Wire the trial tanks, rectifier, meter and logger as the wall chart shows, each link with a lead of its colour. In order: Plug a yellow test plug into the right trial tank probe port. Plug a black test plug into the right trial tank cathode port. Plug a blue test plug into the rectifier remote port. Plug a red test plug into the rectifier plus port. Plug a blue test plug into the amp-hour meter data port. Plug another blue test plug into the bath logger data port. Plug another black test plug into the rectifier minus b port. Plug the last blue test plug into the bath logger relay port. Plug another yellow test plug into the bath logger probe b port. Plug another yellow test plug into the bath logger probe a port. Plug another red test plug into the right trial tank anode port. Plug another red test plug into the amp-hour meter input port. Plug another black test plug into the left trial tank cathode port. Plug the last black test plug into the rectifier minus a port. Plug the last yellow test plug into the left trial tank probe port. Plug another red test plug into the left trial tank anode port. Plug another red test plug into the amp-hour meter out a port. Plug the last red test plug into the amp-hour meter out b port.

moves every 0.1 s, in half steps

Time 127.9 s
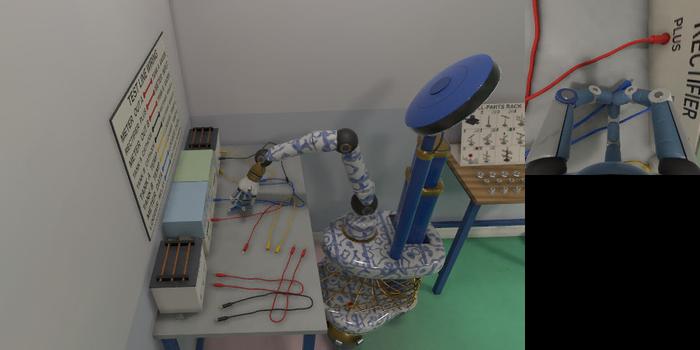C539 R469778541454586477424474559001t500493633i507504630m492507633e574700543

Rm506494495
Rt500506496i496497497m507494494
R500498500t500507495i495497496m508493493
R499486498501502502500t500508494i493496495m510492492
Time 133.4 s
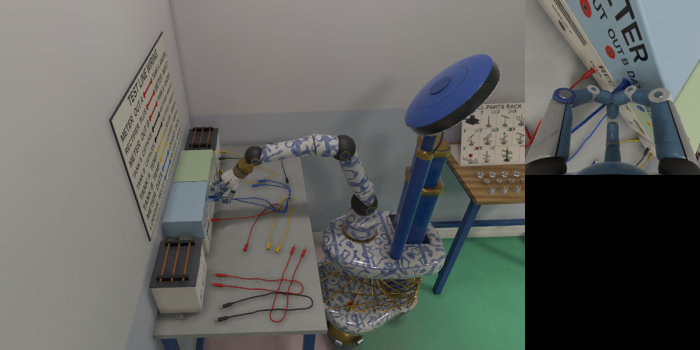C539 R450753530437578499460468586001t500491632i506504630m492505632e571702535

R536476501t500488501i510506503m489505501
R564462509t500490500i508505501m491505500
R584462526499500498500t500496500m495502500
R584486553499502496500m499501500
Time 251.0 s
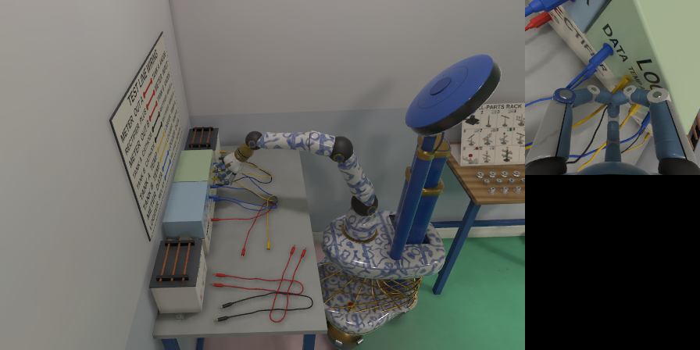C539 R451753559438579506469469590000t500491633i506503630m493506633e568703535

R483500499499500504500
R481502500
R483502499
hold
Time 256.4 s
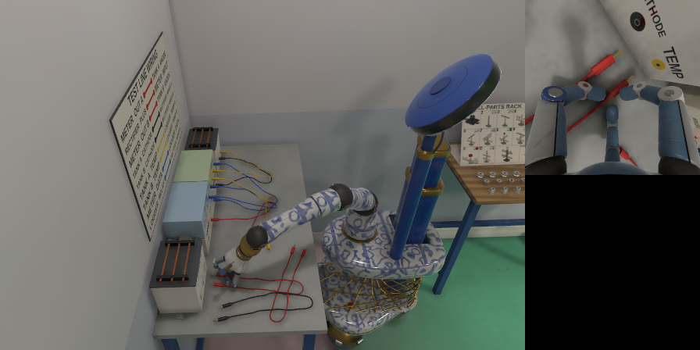C539 R459785461450586508472475593023t500480632i517510633m483510632e562725493

Rt500500501
hold
hold
hold
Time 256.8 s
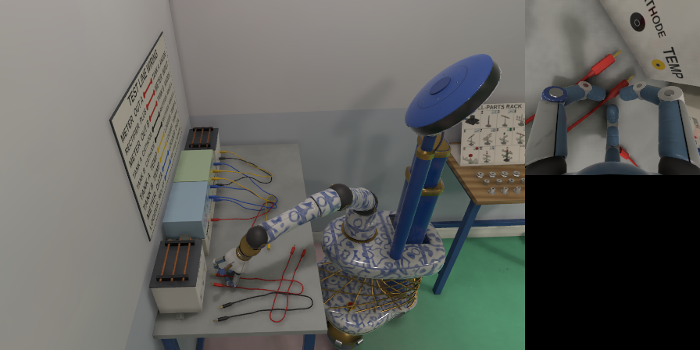C539 R459785461450586508472475593023t500481633i517510633m483510632e562725493

hold
Rt500501500
Rt500505500i496497500m504497500
hold
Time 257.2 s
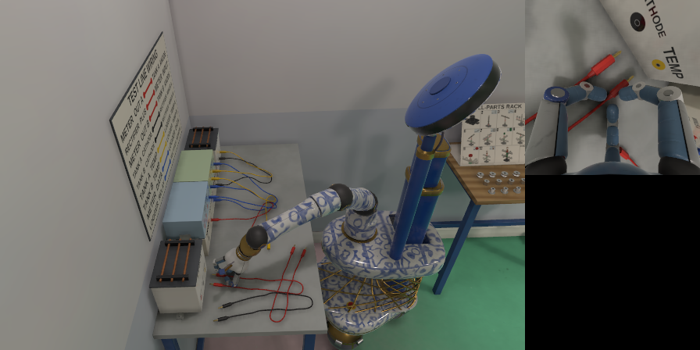C539 R459785461450586508472475593018t500483633i515509633m485509633e562725493

Rt500505500i496497500m504497500
R500500500t500504500i495498500m504498500
Rt500504500i500501500m504498500
Rt500504500m504498500
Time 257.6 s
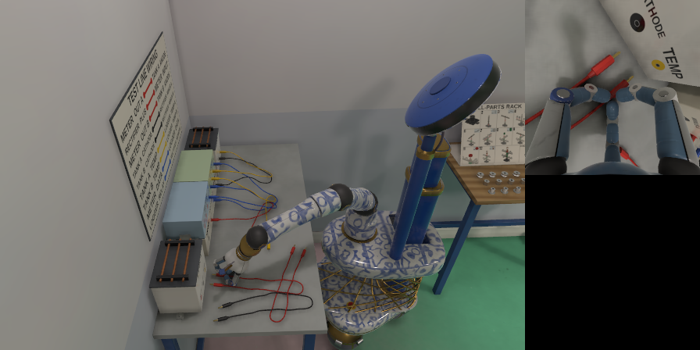C539 R459785461450586508472475593010t500488633i512507633m489506633e562725493

Rt500499500m504497500
Ri501500500m504497500
Rm502499500
Rt500504498i496497498m503499497
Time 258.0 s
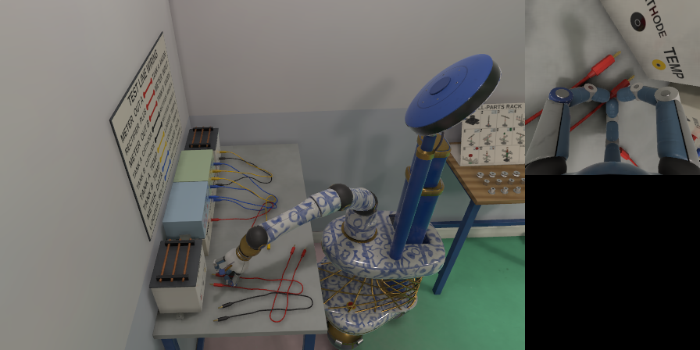C539 R459785461450586508472475593008t500487633i514508633m493504633e562725493

Rt500506497i495497497m503498496
hold
Ri496498498m504497496
R500502500t500505497i496498498m505496495
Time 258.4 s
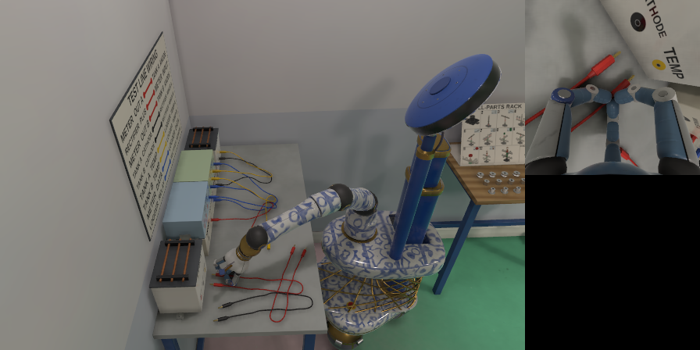C539 R459785461450586508472475593005t500489632i510506630m493505633e562725493

R500504500m506496495
R500504500t500505497i496498498m506495495
R500504500t500505497m507495495
hold
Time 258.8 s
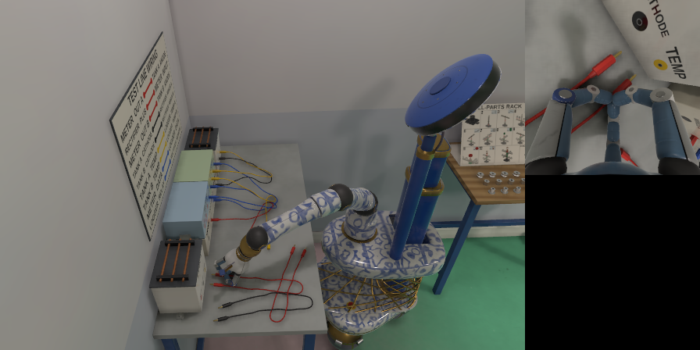C539 R459786461450586508472475593001t500491632i507504629m493506632e562725493

R500502500t500506497i497498499m508494494
R498500501t500507496i496497498m509493493
R498494501i494497497m510492492
R498488501t500508495
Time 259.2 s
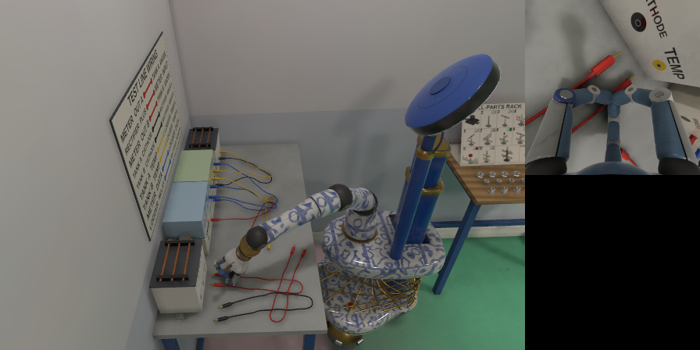C539 R458785461450586508472475593001t500492632i507504629m494506632e562725493

R500480500t500506496i497499498m507493494
R501476502
R501474502m508493494
R500474500t500504497i498499499m506494495
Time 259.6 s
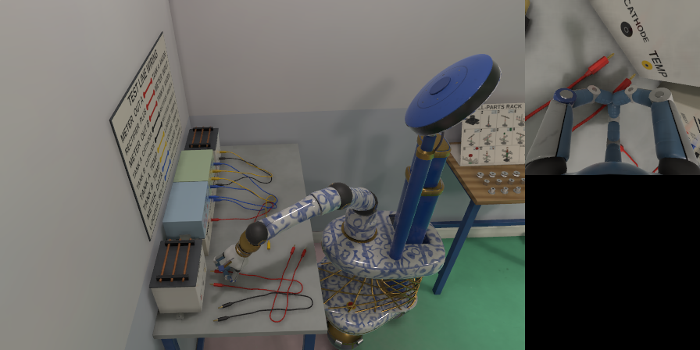C539 R459780461450586508472475593001t500492632i507504629m494506633e562724494

R500482500t500504498i499500500m505495496
hold
hold
R503496501
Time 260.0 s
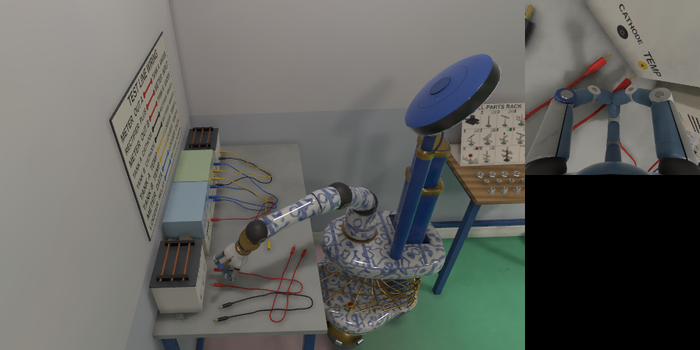C539 R458778461450586508472475593001t500492633i507504630m494506633e562724494

R508482499501498502500t500505497i498499499m507494495
R516462497501496504500
R536440493501492508500i497499498
R553424487501488510500m507493494
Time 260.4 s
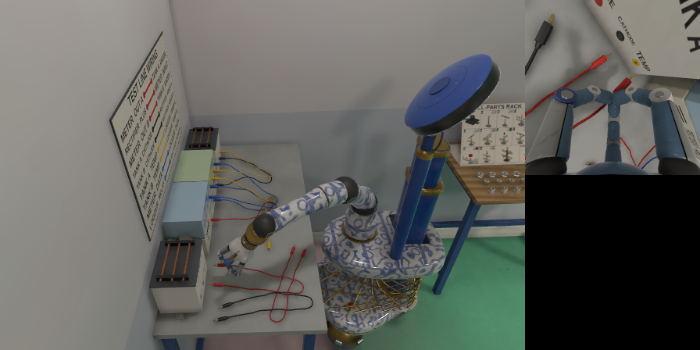C539 R464768460445584506468473591001t500492633i507504630m494506633e567719496

R567416487502486514500t500506496
R573420485502484514500i495498497m509492493
R575420486502484514500t500508495i494497496m510492492
R575422486500484515500t500509494i493496495m511491490
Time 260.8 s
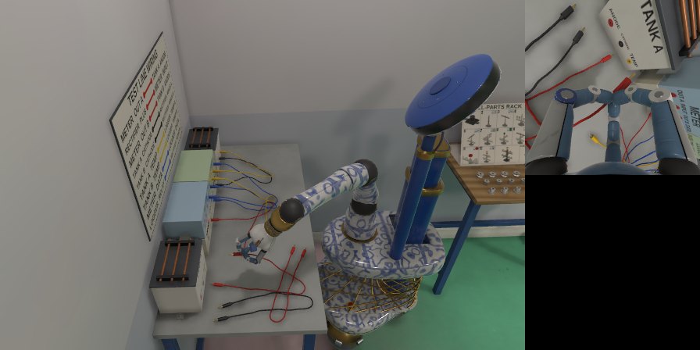C539 R480750456436577499460468586000t500492633i507504630m494506633e583707504

R577422484500484515500t500510493i491495494m513490489
R577422484500484515500t500511492i490495492m514489487
R575422484500484515500t500512491i489494491m515489486
R574418487499484515500
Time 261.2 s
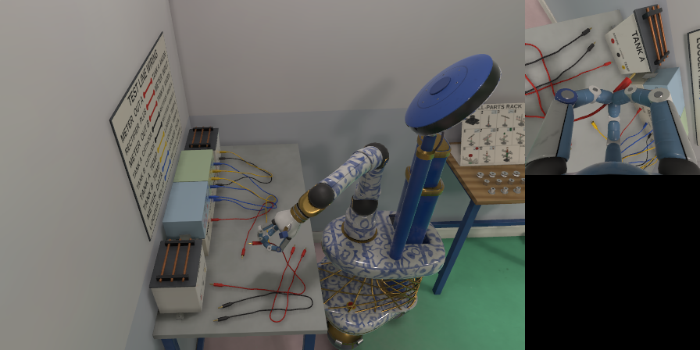C539 R497732453428569489453464581000t500493633i507504630m494506634e595699517

R569416486499484515500
R567414487498484513500
R565414488498484513500
R561412489496484514500
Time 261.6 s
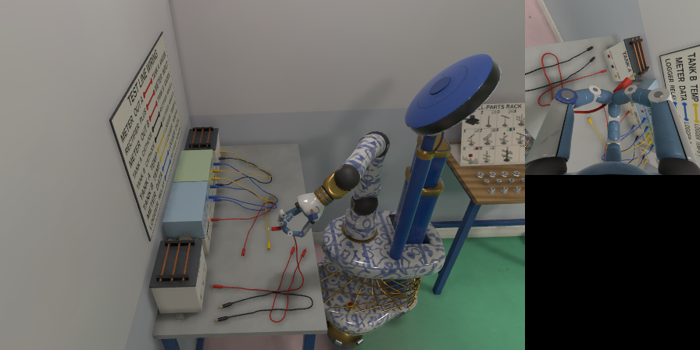C539 R511713450423560478448460575000t500493633i507504630m494506634e599696530

R561408487496484514500
R559408487497484516500
R555408489495484516500
R552406492493484517500
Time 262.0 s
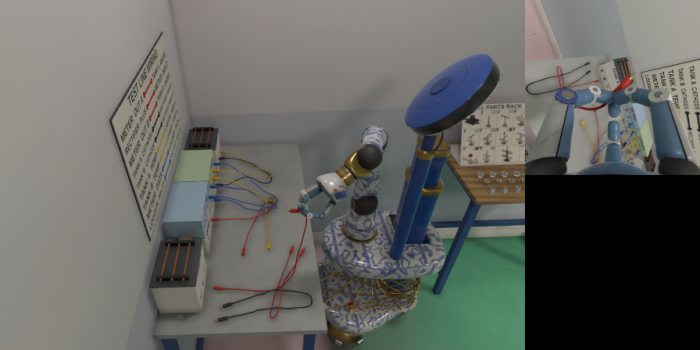C539 R524692447420549466443456570000t500493633i507504630m494506634e599695537

R550404492491484518500
R548402491491484518500
R539402492490484520500
R530400495488482523500
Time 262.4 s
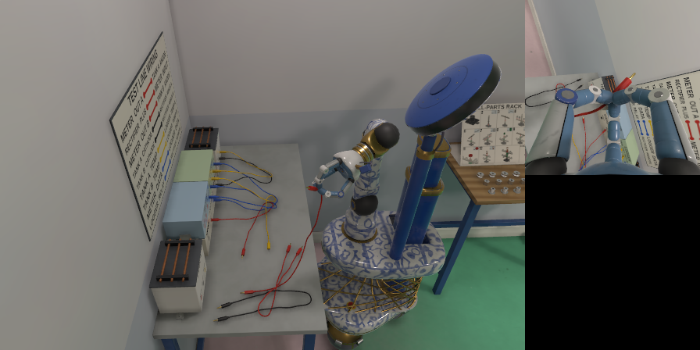C539 R534670445419535453441453566000t500493633i507504630m494506634e600695538

R518396498486480523500
R508394499483480524500
R503394501481480527500
R501394502479480528500
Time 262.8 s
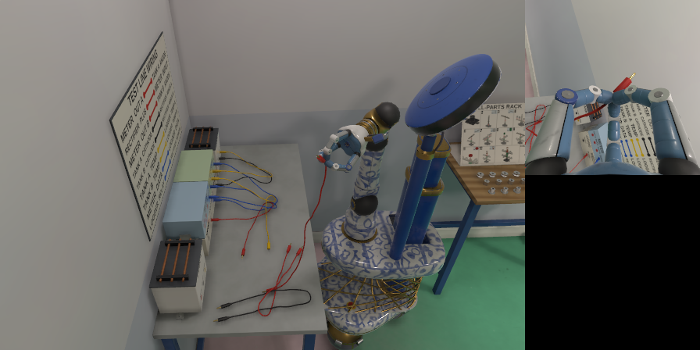C539 R536646445423514438440450563000t500493633i507504630m494506634e600695538

R501396502475480527500
R501400502473480527500
R499410503477480526500
R500426500479484521500
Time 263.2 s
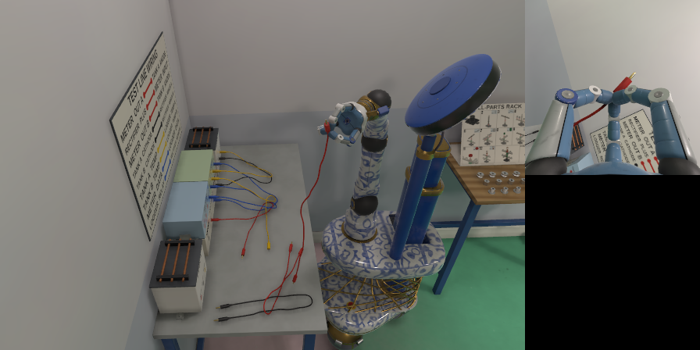C539 R537625445433489427440450563000t500493633i507504630m494506634e599695537

R498446501482488516500
R498466501488492510500
R498484501
Rt500508494i493496495m511491490
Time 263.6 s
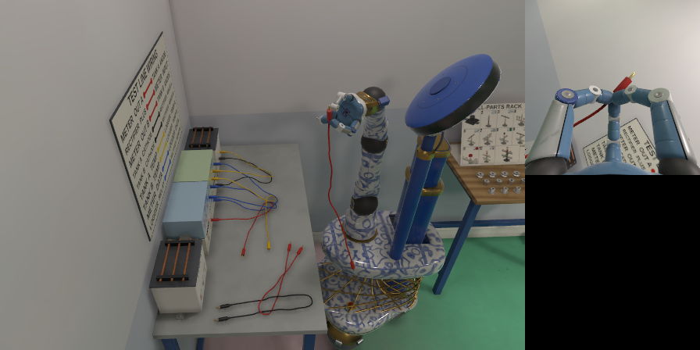C539 R537618445437480425440451563000t500493633i507504630m494506634e599695535

R498498501499500503500
hold
hold
hold
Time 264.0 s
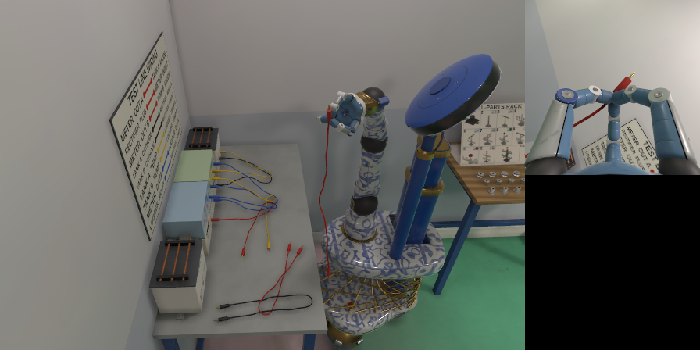C539 R537618445437479425441451563000t500493633i507504630m494506634e599695536

hold
hold
hold
hold
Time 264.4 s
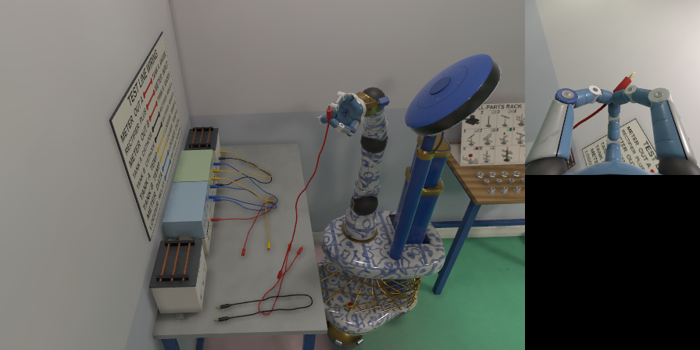C539 R537618445437479425441451563000t500493633i507504630m494506634e599695536

hold
hold
hold
hold
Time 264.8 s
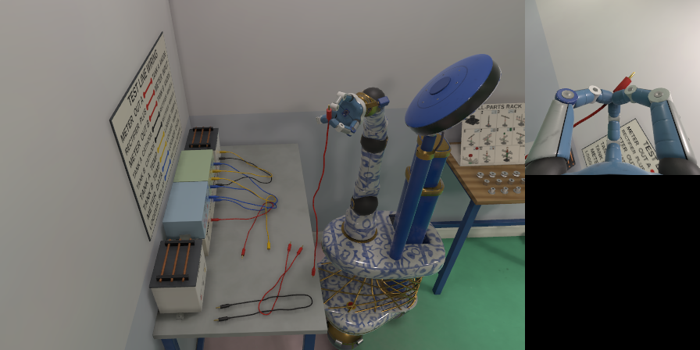C539 R537618445437479425441451563000t500493633i507504630m494506634e599695536

hold
hold
hold
hold
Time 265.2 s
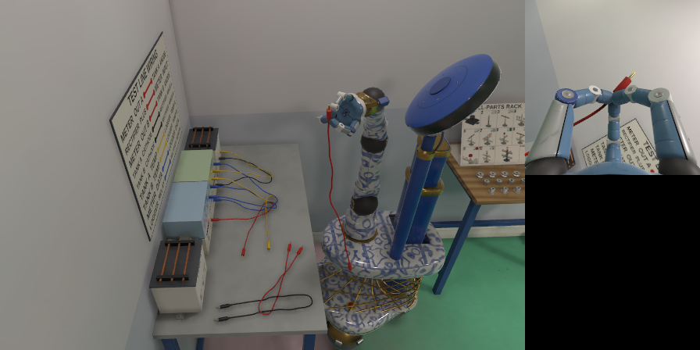C539 R537618445437479425441451563000t500493633i507504630m494506634e599695536

hold
hold
hold
hold
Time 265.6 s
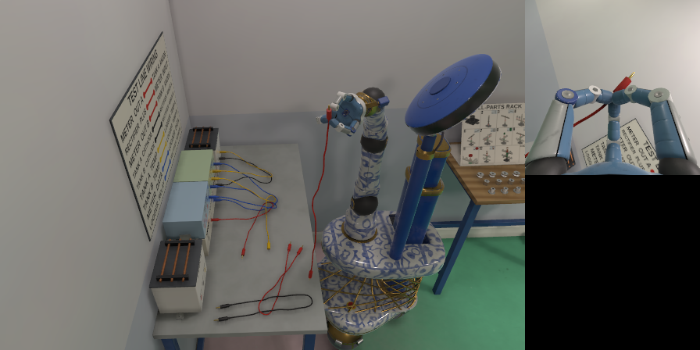C539 R537618445437479425441451563000t500493633i507504630m494506634e599695536

hold
hold
hold
hold
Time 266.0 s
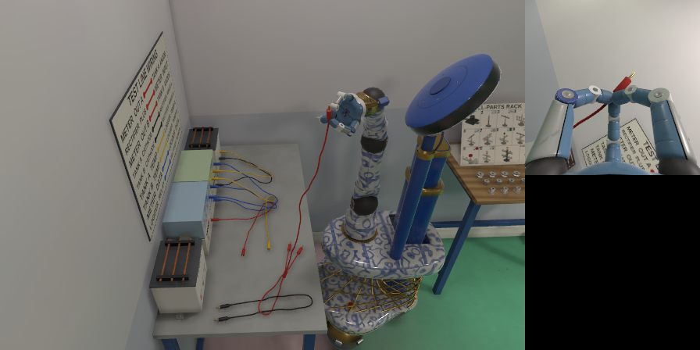C539 R537618445437479425441451563000t500493633i507504630m494506634e599695536

hold
hold
hold
hold
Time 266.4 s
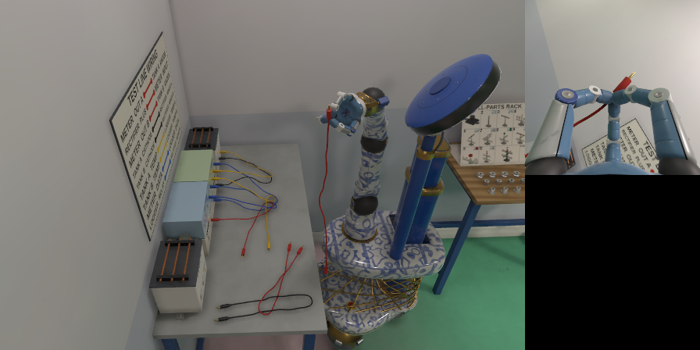C539 R537618445437479425441451563000t500493633i507504630m494506634e599695536

hold
hold
hold
hold
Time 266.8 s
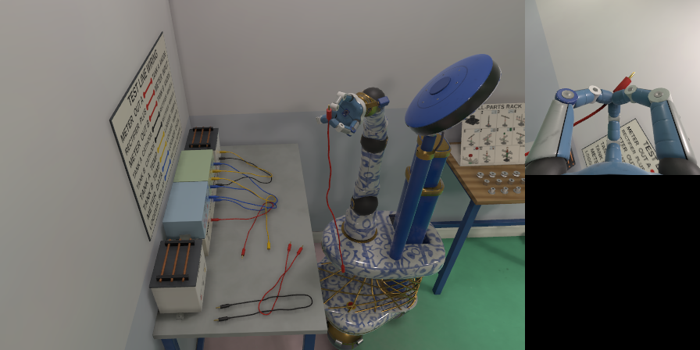C539 R537618445437479425441451563000t500493633i507504630m494506634e599695536

hold
hold
hold
hold
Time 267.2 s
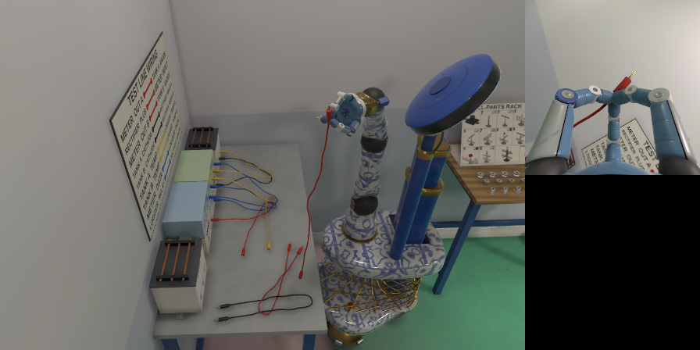C539 R537618445437479425441451563000t500493633i507504630m494506634e599695536

hold
hold
hold
hold
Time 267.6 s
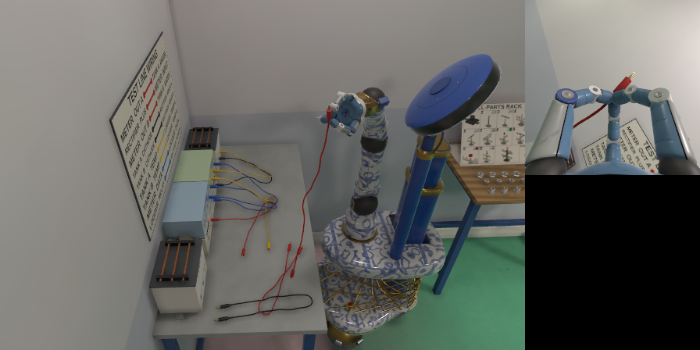C539 R537618445437479425441451563000t500493633i507504630m494506634e599695536

hold
hold
hold
hold
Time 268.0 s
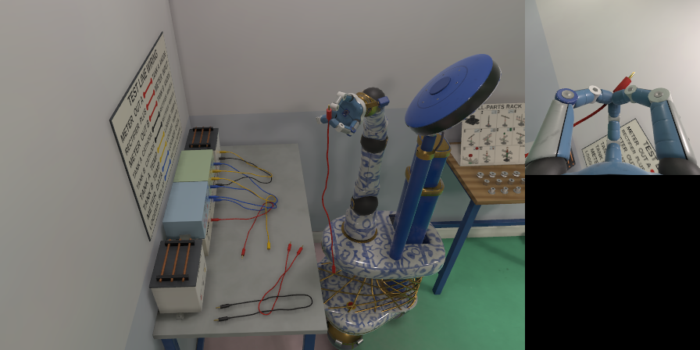C539 R537618445437479425441451563000t500493633i507504630m494506634e599695536

hold
hold
hold
hold
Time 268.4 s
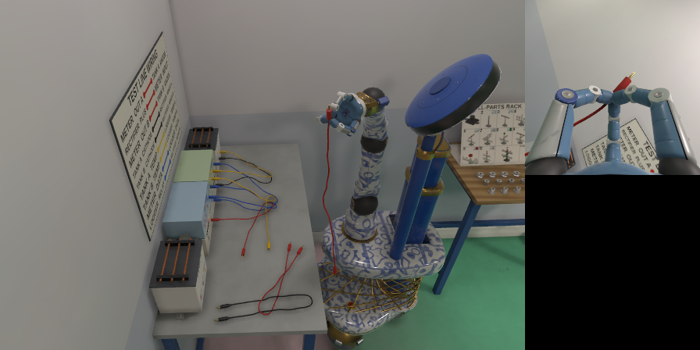C539 R537618445437479425441451563000t500493633i507504630m494506634e599695536

hold
hold
hold
hold
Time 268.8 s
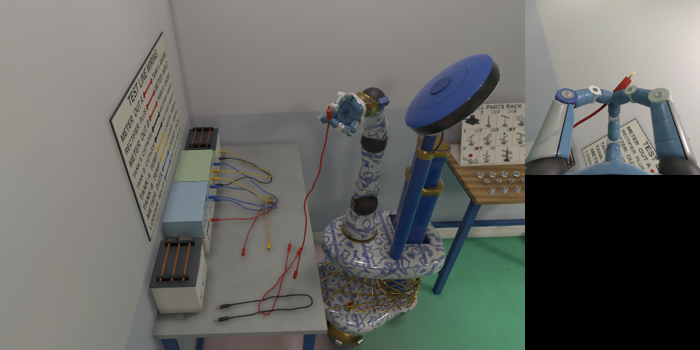C539 R537618445437479425441451563000t500493633i507504630m494506634e599695536

hold
hold
hold
hold
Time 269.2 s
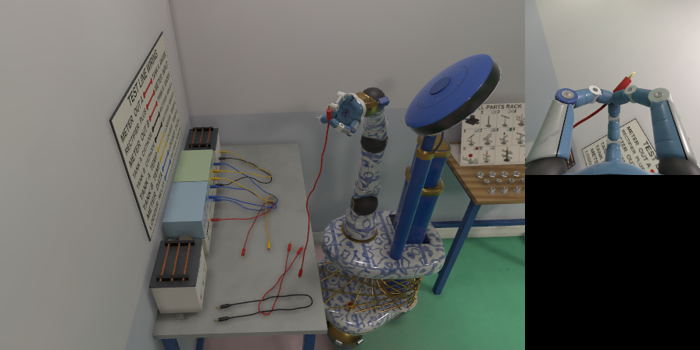C539 R537618445437479425441451563000t500493633i507504630m494506634e599695536

hold
hold
hold
hold
